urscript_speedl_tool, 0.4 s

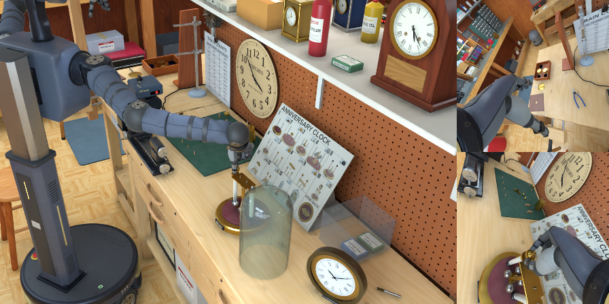R 29 927 1348, 0 100 1, 14 -1 99, 10, tips 17 30 124, 15 63 126, 6 45 63, -11 43 56, -22 42 51. L -581 654 2196, 0 100 0, -48 0 -88, 96, tips 15 12 123, 21 -106 124, 4 -106 125, -13 -107 122, -28 -104 102. Base. Camera 1111, 0 54 84, 100 0 0

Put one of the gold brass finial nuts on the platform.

speedl(in_tool([0.000, -0.001, 0.006, 0.00, 0.00, 0.00]), a=5) # right
rq_move(255) # right
set_thumb([0.000, 0.000, 0.000]) # right
set_index([0.000, 0.000, 0.000]) # right
set_middle([0.000, 0.000, 0.000]) # right
set_ring([0.000, 0.000, 0.000]) # right
set_little([0.000, 0.000, 0.000]) # right
speedl(in_tool([0.000, 0.000, 0.000, 0.00, 0.00, 0.00]), a=5) # left
rq_move(0) # left
set_thumb([0.000, 0.000, 0.000]) # left
set_index([0.000, 0.000, 0.000]) # left
set_middle([0.000, 0.000, 0.000]) # left
set_ring([0.000, 0.000, 0.000]) # left
set_little([0.000, 0.000, 0.000]) # left
set_base([0.000, 0.000, 0.000])
